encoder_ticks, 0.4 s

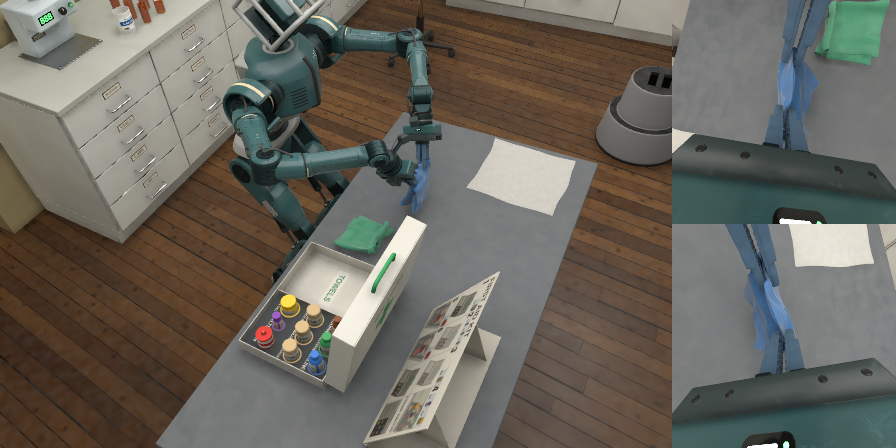R joints 100 47 -101 91 -72 52 -56, 570 -152 148, 31 49 -81, 94 -2 34, 6. L joints 92 17 -91 80 -89 52 -33, 566 -66 147, 29 -54 -79, -94 0 -34, 5. Torso joints 327. Base. Camera 1055 -1300 1343, -38 56 -74, 87 49 -8
3182,2585,896,3080,1228,2639,1414,6,3093,2246,1014,2960,1038,2645,1670,5,327,0,0,2048

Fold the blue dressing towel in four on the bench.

3183,2587,893,3088,1220,2635,1420,7,3095,2250,1009,2972,1027,2641,1680,7,327,0,0,2048
